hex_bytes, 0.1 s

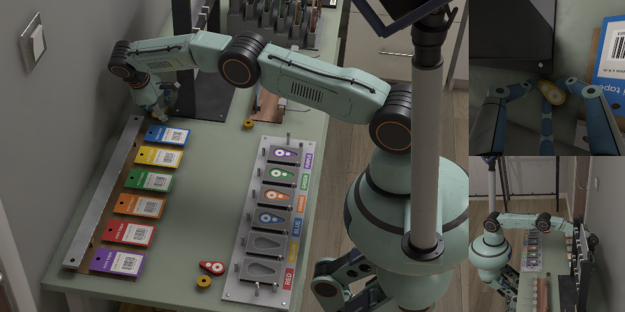R -212 1299 1580, 27 91 32, -60 42 -69, 38, tips 0 -26 147, 24 13 147, -24 13 147. Base. Camera 2121, 0 68 73, 100 0 0

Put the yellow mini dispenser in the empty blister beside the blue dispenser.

800800800800800800D9F80081F7F37E27EE7F68147EC7F6800800800
